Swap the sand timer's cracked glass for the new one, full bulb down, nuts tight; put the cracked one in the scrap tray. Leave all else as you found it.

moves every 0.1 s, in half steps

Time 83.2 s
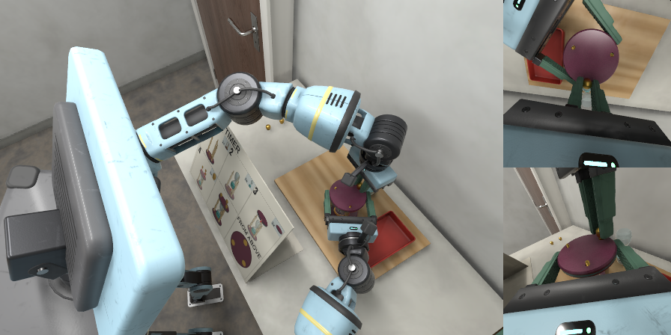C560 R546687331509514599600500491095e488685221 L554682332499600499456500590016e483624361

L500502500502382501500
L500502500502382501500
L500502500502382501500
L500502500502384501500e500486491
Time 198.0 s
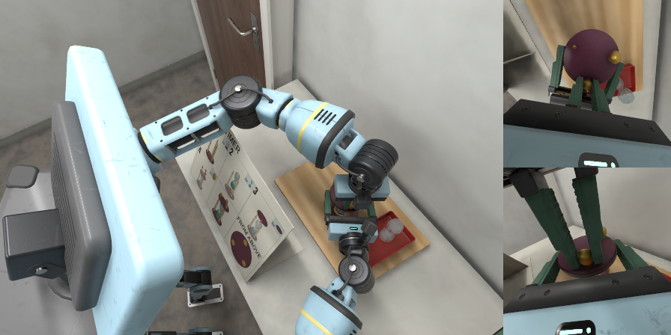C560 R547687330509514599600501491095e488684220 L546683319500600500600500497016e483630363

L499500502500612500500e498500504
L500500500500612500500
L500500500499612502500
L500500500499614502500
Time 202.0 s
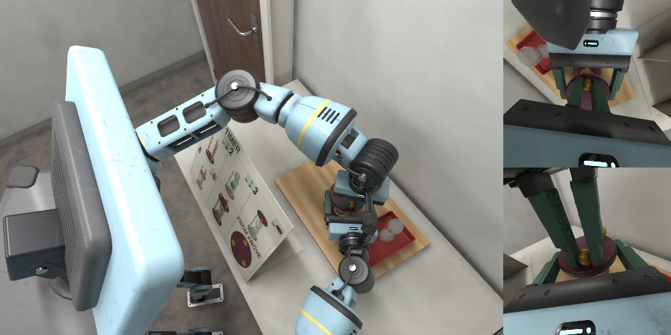C560 R547687330508514599600501491095e488684220 L546683319500600500407500538016e482623362

L500500500500618500500
L500500500500618500500
L500500500500618500500
L500500500499618502500
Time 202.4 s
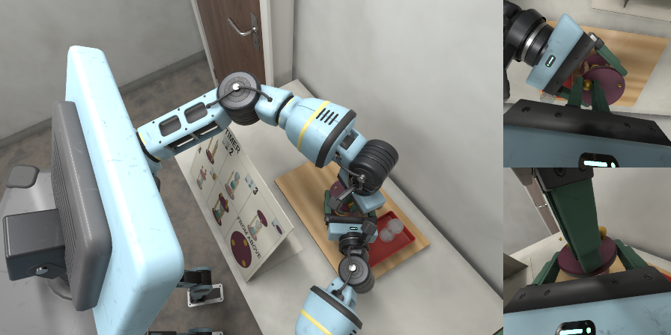C560 R547687330509514599600500491095e489684220 L546683319500600501471499596016e482625362

L500500500499618502500
L500500500498618499500e500504504
L500500500497618501500
L500500500499618502500
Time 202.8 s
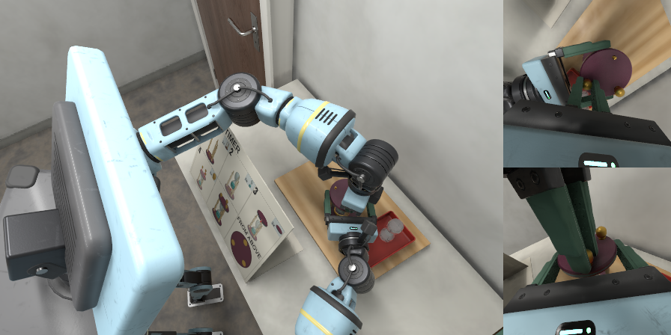C560 R547687331509514599600500491095e489684220 L546683319500600501557500582016e483627363

L500500500500616500500
L500500500497618501500
L500500500497618501500
L500500500500614500500e499502502
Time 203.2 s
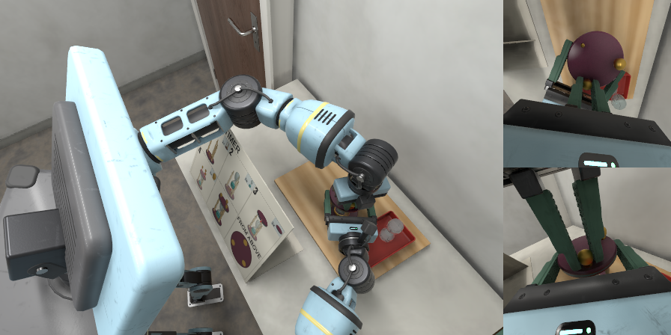C560 R547687331509514599600501491095e489684220 L546683319500600500598500518016e483630363

L500500500500612500500
L500500500499612502500
L500500500499614502500
L500500500500612500500
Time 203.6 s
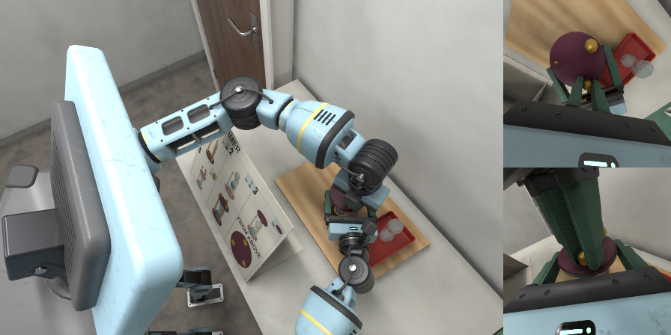C560 R547687330509514599600501491095e488684220 L546683319500600500571500429016e483631364

L500500500500612500500
L500500500499612502500
L500500500499612502500e501500498
L500500500500612500500
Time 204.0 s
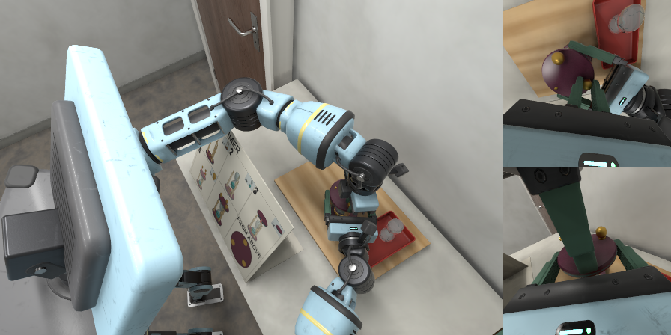C560 R547687330509514599600501491095e488684221 L546683319500600500493500400016e483632364

L500500500498606499500
L500500500499564502500
L500500500500522500500
L500500500500504500500
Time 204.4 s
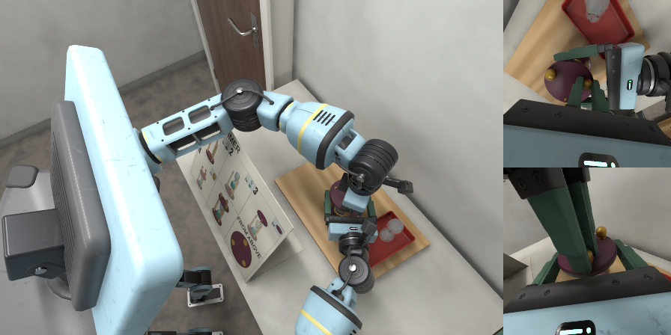C560 R547687330509514599600500491095e488684220 L546683319500600500455500411016e483633364

hold
hold
L500500500500452500510
L500500500500404500500
L500500500500388500500
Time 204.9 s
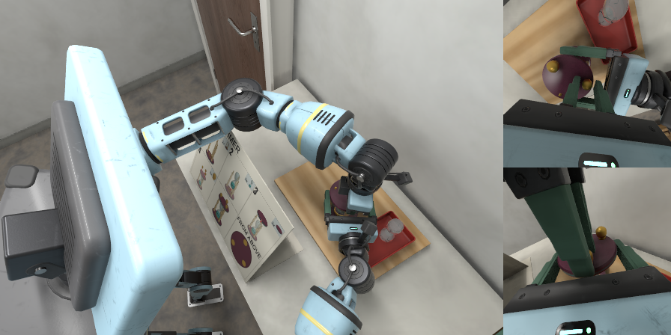C560 R547687330508514599600501491095e488684221 L546683319500600500489500401026e483632364

L500500500500386500500e497488501
L500500500500386500500
L500498500500388500500
L500500500500386500500
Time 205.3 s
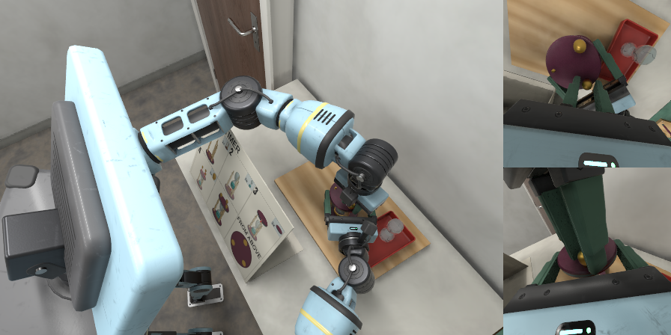C560 R547687330508514599600500491095e488684220 L546683319500600500568500427026e483631364

L502500501500386500500
L500500500502386501500
L500500500502388501500
L500500500501386498500e498486499
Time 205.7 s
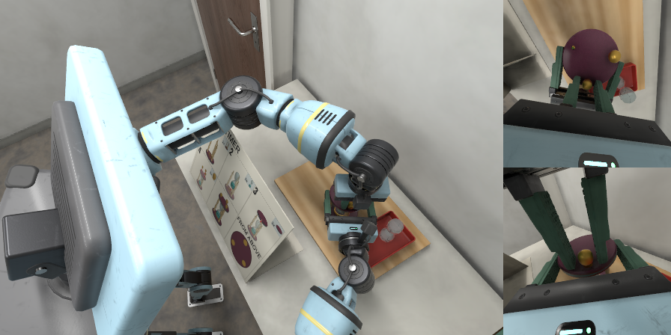C560 R547687330508514599600500491095e488684220 L546683319500600500600500504026e483630363

L500500500501386498500
L499500502500386500500
L500502500500388500500
L500500500500386500500
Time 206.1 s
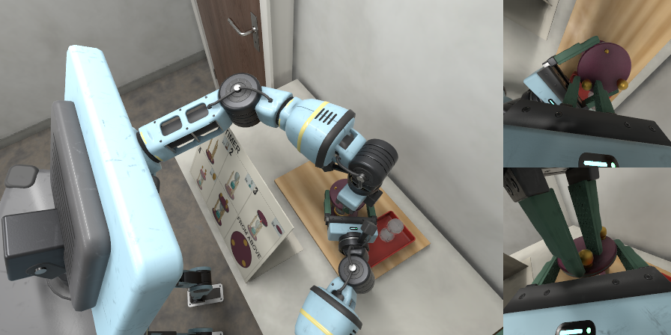C560 R547687331508514599600501491095e488684221 L546683319500600500561500579026e483628363

L500500500500386500500
L500500500502386501500
L500500500502388501500e498484495
L500500500503388499500
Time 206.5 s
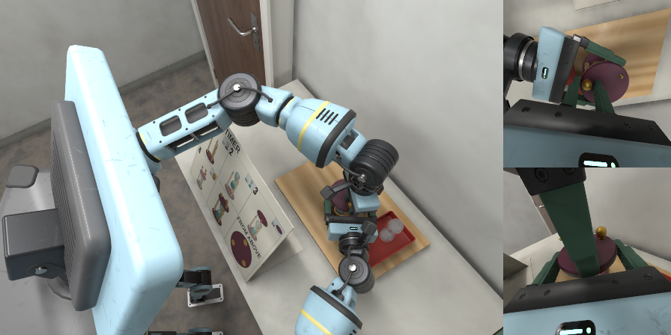C560 R547687330508514599600501491095e488684220 L546683319499600500480500598026e482626362

L500500500501386498500
L500500500500386500500
L501500503500386500500
L500500500500388500500
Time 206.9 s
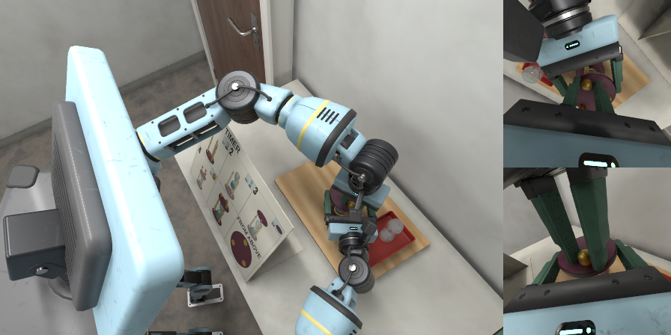C560 R547687331508514599600500491095e489684220 L546683319500600500412500548026e482624362

L500500500500388500500
L500500500502388501500
L500500500502394501484e498482490
L500500500500434500500
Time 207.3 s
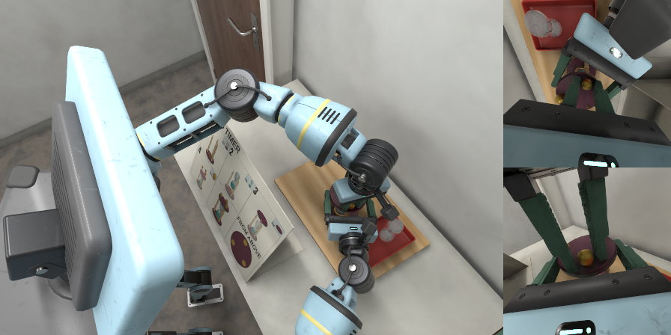C560 R547687330508514599600500491095e488684220 L546683319500600500403499475026e482621361

L500498500500478500500
hold
hold
hold
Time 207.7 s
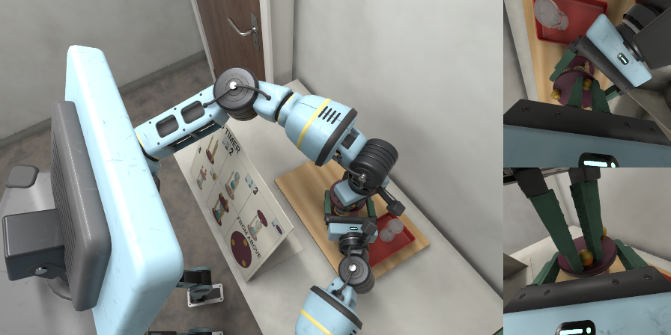C560 R547687330509514599600500491095e488684220 L546683319500600500410500457016e482620361

L500500500500548500490
L500500500500596500500
L500500500498612499500
L500500500497614501500
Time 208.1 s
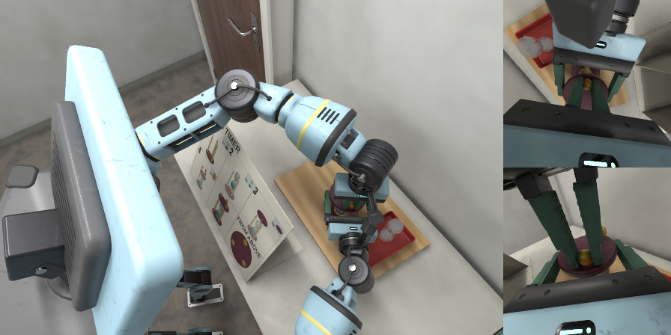C560 R547687330509514599600500491095e488684220 L546683319500600500401500513016e482623362

L500500500499614502500
L500500500500612500500
L500500500500612500500
L500500500499612502500
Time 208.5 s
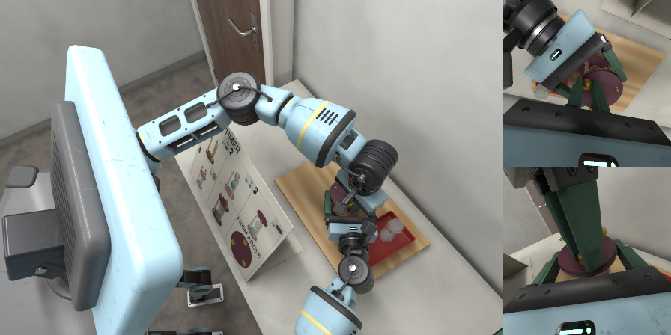C560 R547687330509514599600500491095e488684220 L546683319500600501454500589016e482625362

L500500500499612502500e500502500
L499500502499614502500
L497500501500614500500
L499500502497612501500
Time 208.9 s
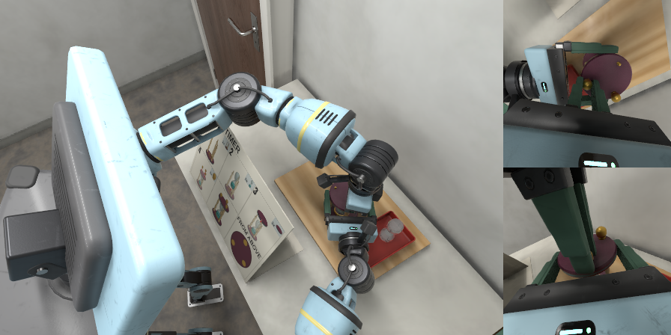C560 R546687331509514599600500491095e489684220 L546683319500600501538499593016e482627363

L500500500499614502500
L500500500500612500500
L500500500500612500500
L499500502499614502500
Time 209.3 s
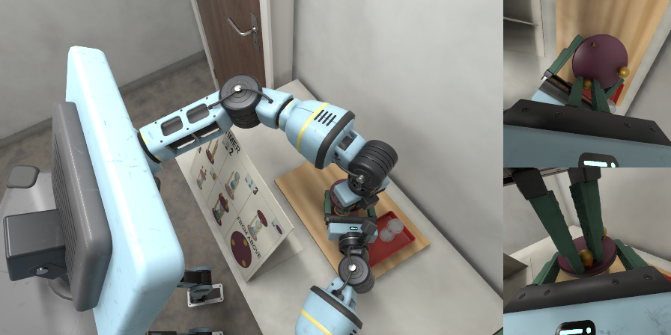C560 R547687331509514599600500491095e489684220 L546683319501600501595499532016e483629363

L499500502499614502500e499502502
L499500502499612502500
L499500502499602502500
L502500501499596502500
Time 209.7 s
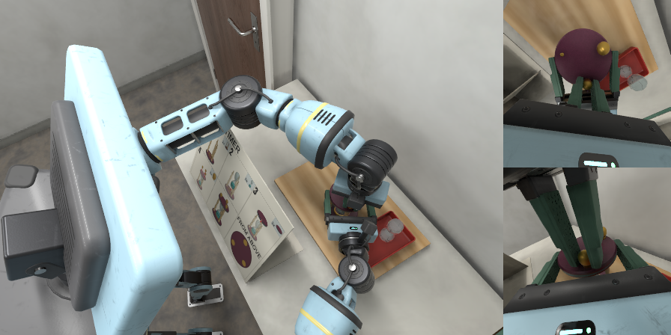C560 R547687331509514599600500491095e488684221 L546683319501600500588499453016e483630364

L502500501499592502500
L502498501500592500500
L502498501500592500500
L502498501500592500500
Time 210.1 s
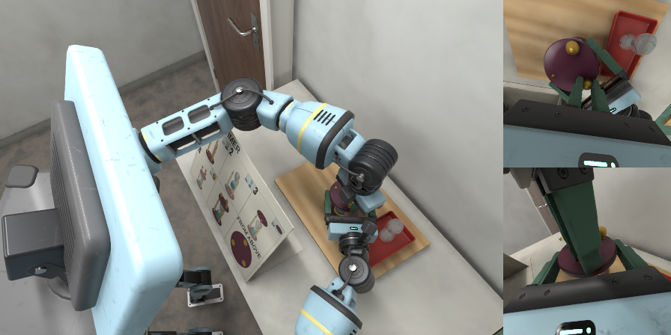C560 R547687331508514599600501491095e488684221 L546683319500600500537500407016e483632364

L502498501500592500500
L500498500500588500500
L500498500500566500500e501494498
R500500500500500500500 L500500500500472500500
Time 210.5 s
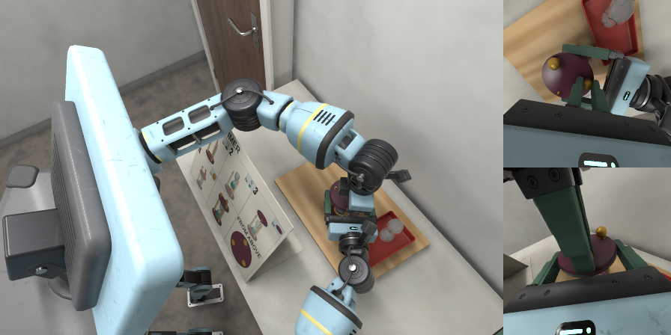C560 R547687331509514599600501491095e488684220 L546684319500600500489500401016e483632364

hold
L500500500500480500500
hold
hold
L500500500500524500500
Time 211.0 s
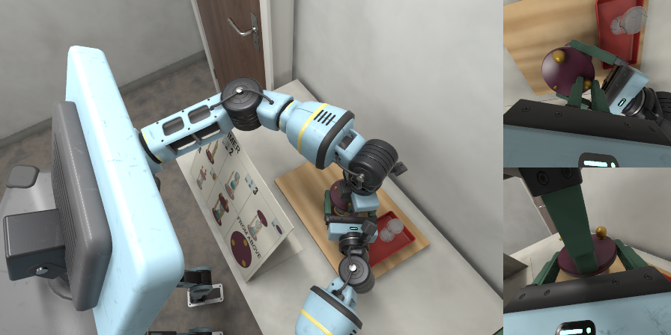C560 R547687331508514599600500491095e488684221 L546684319500600500509500400016e483632364

L500500500500550500500
L500500500500560500500
L500500500500556500500
L500500500500534500500
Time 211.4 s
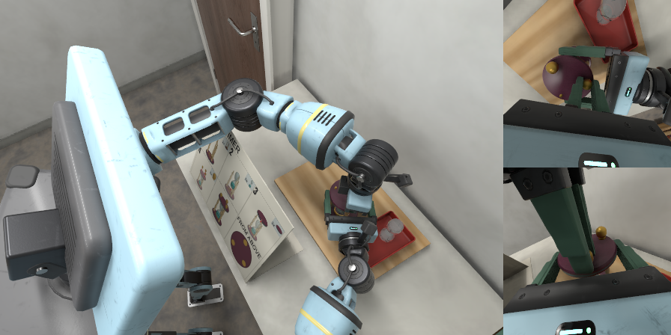C560 R547687331509514599600501491095e488684220 L546684319500600500469500405016e483633364

L500500500500512500500
hold
hold
L500500500500500500512
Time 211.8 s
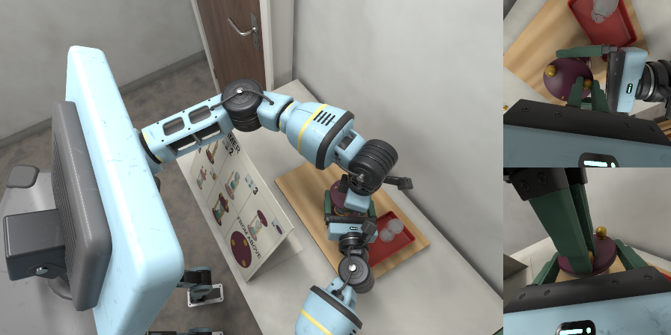C560 R547687331509514599600501491095e488684220 L546684319500600500465500406016e483633364

hold
hold
hold
L500494500
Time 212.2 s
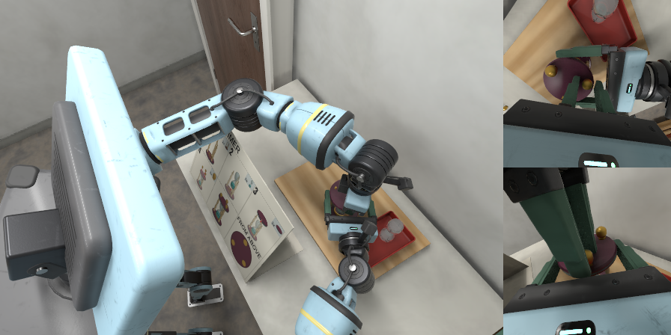C560 R547687331508513599600501491095e488684220 L546683319500600500465500406028e483633364

L500482500
L497472505500498500500
L493466517500492500500
L485472542500480500500
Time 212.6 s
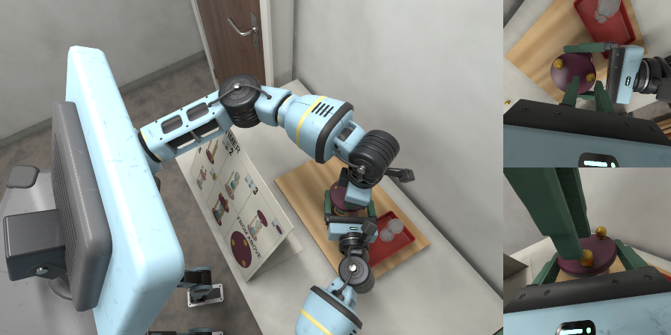C560 R547687331508513599600501491095e488684221 L545677322500600500469500405028e482630365

L474484568500470500500
L466498586500464500500
L464506592500462500500
L463512593500460500500
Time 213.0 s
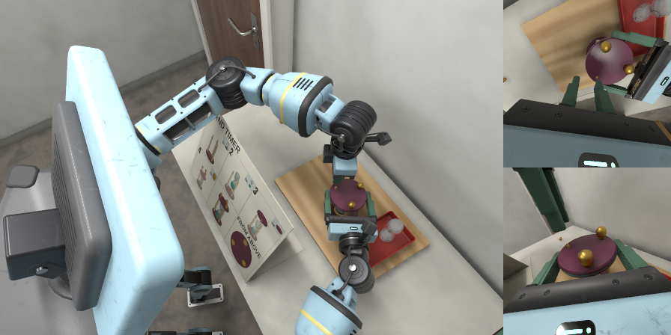C560 R547687331508514599600501491095e489684220 L538677341500600500496500400028e474630380

L462514595500460500500
L464516596499460502500
L465518594499460502500
L463522593502460501500
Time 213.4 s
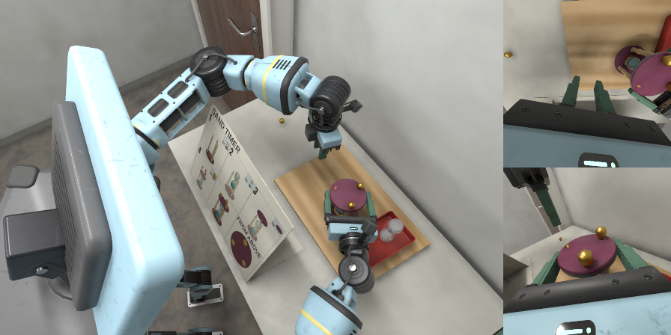C560 R547687331508514599600501491095e489684220 L529681362500600499527499404028e462633394

L464524592502460501500e442506547
L463524593500460500503
L464524592500460500500
L464530592500460500500
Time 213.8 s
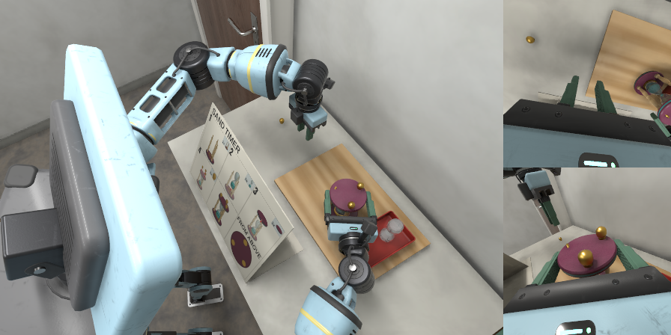C560 R547687331509514599600501491095e488684221 L521687382500600500555500416031e449635404

L465530593500460500500
L466532591500460500500
L465536590502460501500
L466540588502460501500
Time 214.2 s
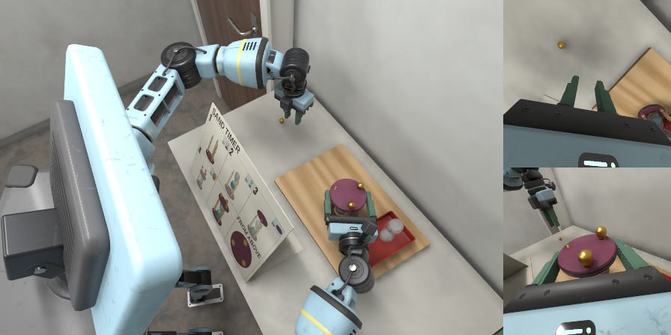C560 R547687331509514599600501491095e488684221 L514694402500600500578500437031e438639409

L466544586500460500500
L469548576500462500500
L477552562501466498500
L484546544501474498500
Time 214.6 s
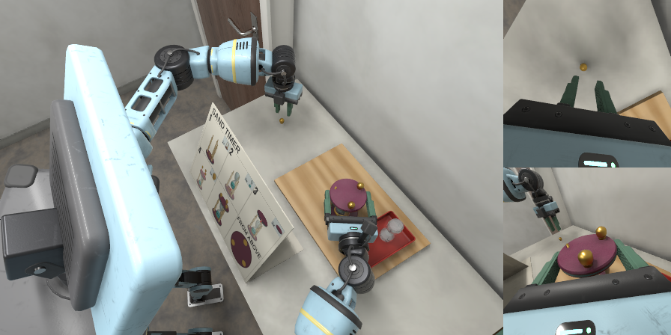C560 R547687331509514599600501491095e488684221 L508704416500600500591500459031e431643412

L490536524502482501500
L495522509502490501500
hold
L500502500
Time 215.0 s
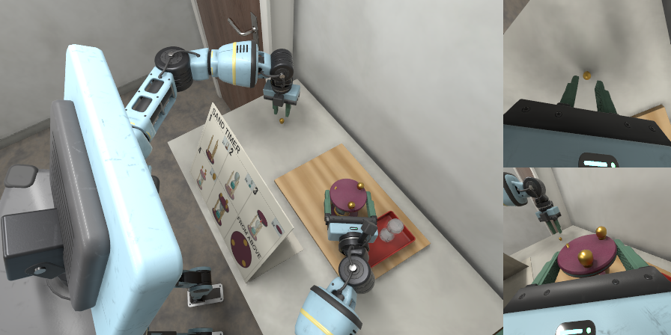C560 R547687331508514599600501491095e488684221 L507709420500600500594500467031e430644412

hold
hold
L501508498
L499518497e500498500
L499532497498500499500e507498499
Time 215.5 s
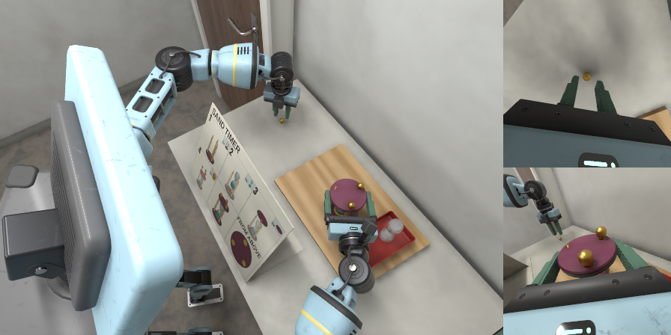C560 R547687331508514599600501491095e488684221 L507712419500600500594500467031e431644412

L499542497e505508498
L500538500
L500526500
hold
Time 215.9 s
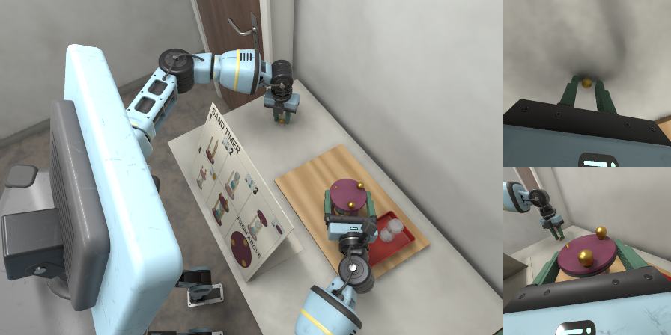C560 R547687331508514599600501491095e488684221 L507719419500600500594500467031e432646412

hold
L500500500
hold
L500500500500500500479
L500500500
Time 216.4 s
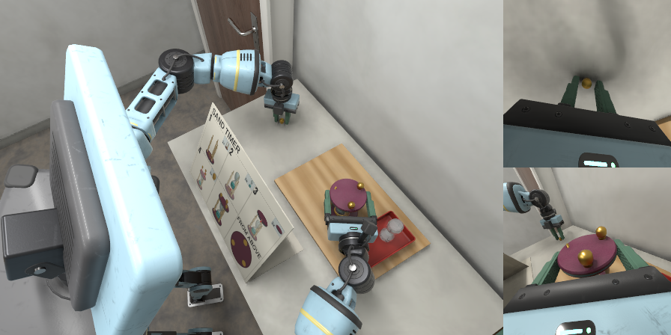C560 R547687331509514599600501491095e488684221 L507719419501600500594499467030e432646412

hold
hold
L500498500
L500488500
L500474500500494500490
